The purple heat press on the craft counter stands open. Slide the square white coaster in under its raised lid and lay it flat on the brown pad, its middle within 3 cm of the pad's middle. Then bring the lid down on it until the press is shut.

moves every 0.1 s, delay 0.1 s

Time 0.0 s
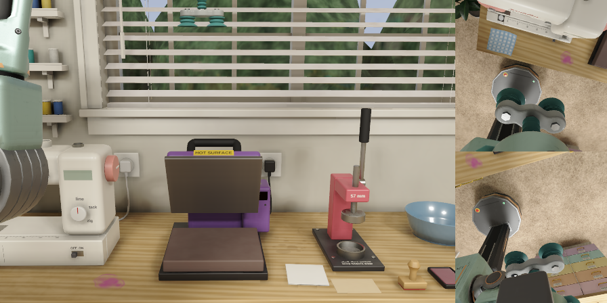C512 R491483421500600501600500501040e445439369 L385505464500600500600500500040e343455395

hold
R503505502
R507514505501500500500e489503516
R513526510502501500500e484506524
R518537514502501499500e486510533
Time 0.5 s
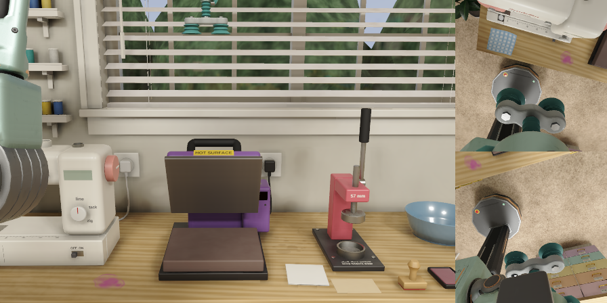C512 R494489424499600502600501500040e441440375 L385505464500600500600500500040e343455395

R522543516502501499500
R524546517503501499500
R525547517503501499500
R524547517503501499500
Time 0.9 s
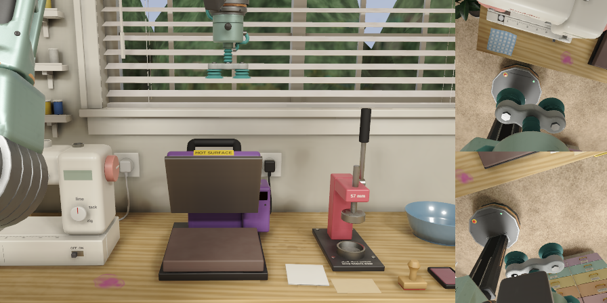C512 R504509431500600506600500498040e442447392 L385505464500600500600500500040e343455395

R524547517503501499500
R523547517503501500500
R523547518503501500500
R524548518503501499500
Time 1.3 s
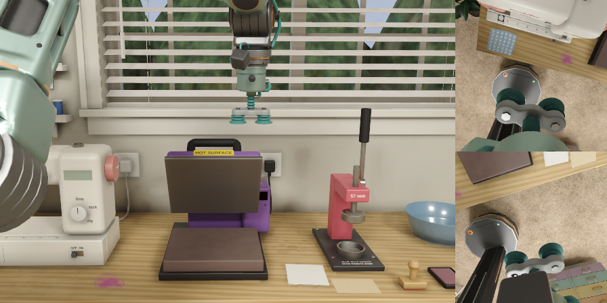C512 R515529439500600510600500497040e451456404 L385505464500600500600500500040e343455395

R524547517504501499500
R523547518504501500500
R523547517503501500500e527530520
R523547517503501499500
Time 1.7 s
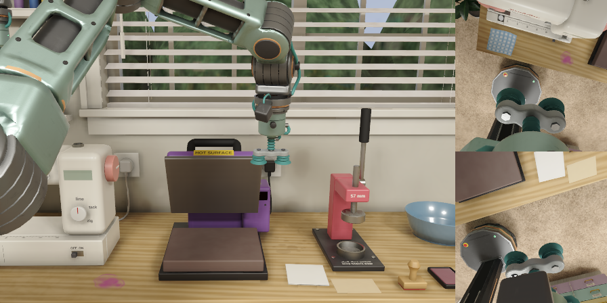C512 R526550447501599514600500495040e463468413 L385505464500600500600500500040e343455395

R523547518504501499500
R523547518504501500500
R522547518504501500500
R523547518
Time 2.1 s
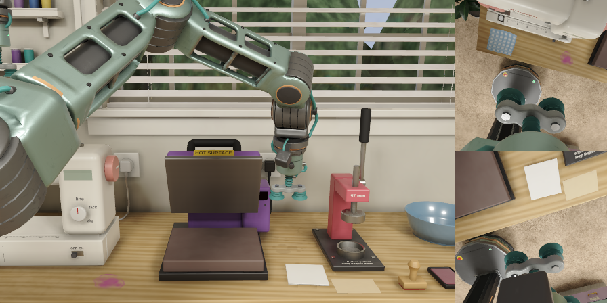C512 R537573455501598519600500494040e476483418 L385505464500600500600500500040e343455395

R522547518503501500500
R521548518504501500500
R519548518504501500500
R517549517503501500500
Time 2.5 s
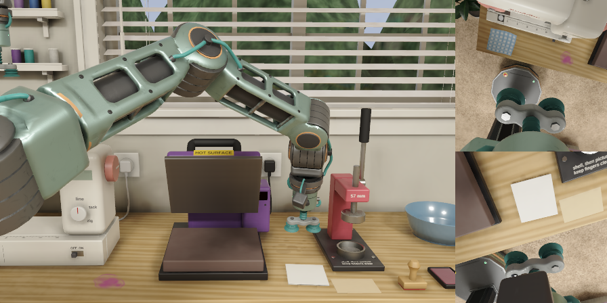C512 R546592462501598522600500493040e489502418 L385505464500600500600500500040e343455395

R513550516503501500500
R509551515
R506543512
R503531509
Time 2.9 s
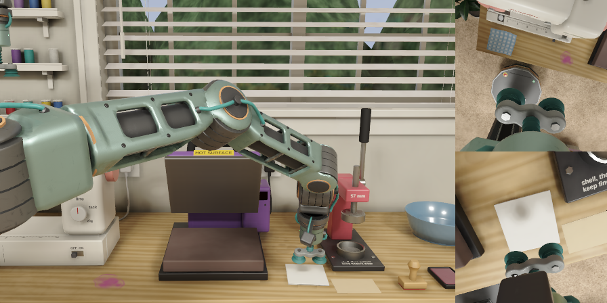C512 R550613468501597523600500493040e498524416 L385505464500600500600500500040e343455395

R501517505
R499506502
hold
hold
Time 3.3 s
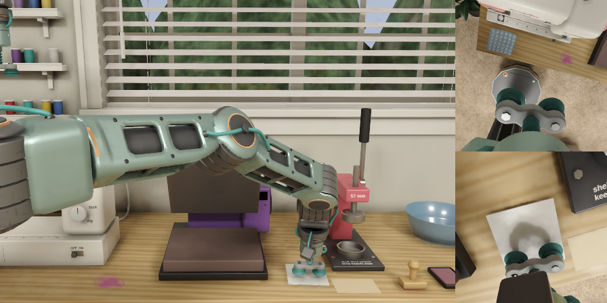C512 R550618470502597524600500493040e499530415 L385505464500600500600500500040e343455395

R500501500
R499506500
R498511500
R499512501
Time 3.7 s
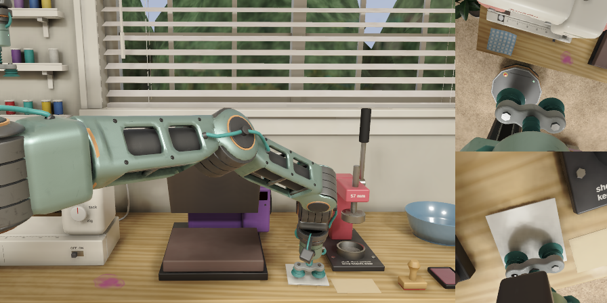C512 R550621470502597524600500493040e499532414 L385505464500600500600500500040e343455395

R500510503
R500508503
R500506502
hold
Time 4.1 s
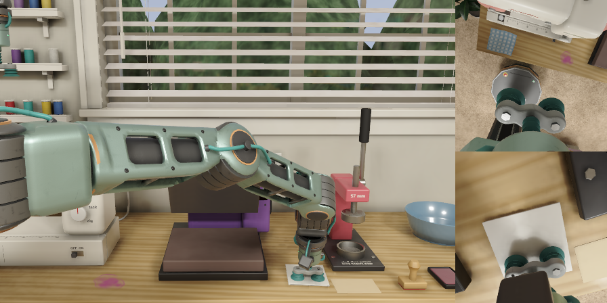C512 R550624471502597524600500493040e500537413 L385505464500600500600500500040e343455395

R500502500
R500502500500501500460
hold
hold
